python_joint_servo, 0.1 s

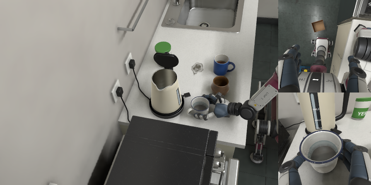R joints 96 -5 -26 87 -63 -46 -111, 445 -570 43, -16 -91 -38, -98 18 0, 74, tips 0 -51 145, 23 38 146, 0 40 146, -23 41 146. L joints 153 3 62 81 -25 -88 150, 387 -38 484, 0 0 -100, 0 -100 0, 126, tips 0 76 145, 23 -74 147, 0 -74 147, -23 -74 147. Torso joints 324. Camera 1272 -479 1172, -58 -28 -76, -28 95 -13
right.servo_j([1.672, -0.092, -0.458, 1.512, -1.101, -0.801, -1.943])
right.gripper.move(0.074)
right.move_thumb(0.000, -0.051, 0.145)
right.move_index(0.023, 0.038, 0.146)
right.move_middle(0.000, 0.040, 0.146)
right.move_ring(-0.023, 0.041, 0.146)
left.servo_j([2.676, 0.046, 1.087, 1.411, -0.432, -1.541, 2.619])
left.gripper.move(0.126)
left.move_thumb(0.000, 0.076, 0.145)
left.move_index(0.023, -0.074, 0.147)
left.move_middle(0.000, -0.074, 0.147)
left.move_ring(-0.023, -0.074, 0.147)
torso.move(0.324)

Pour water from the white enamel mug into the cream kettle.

right.servo_j([1.670, -0.091, -0.456, 1.511, -1.100, -0.800, -1.945])
right.gripper.move(0.059)
right.move_thumb(0.000, -0.021, 0.141)
right.move_index(0.023, 0.023, 0.144)
right.move_middle(0.000, 0.023, 0.144)
right.move_ring(-0.023, 0.023, 0.144)
left.servo_j([2.675, 0.044, 1.087, 1.409, -0.431, -1.542, 2.619])
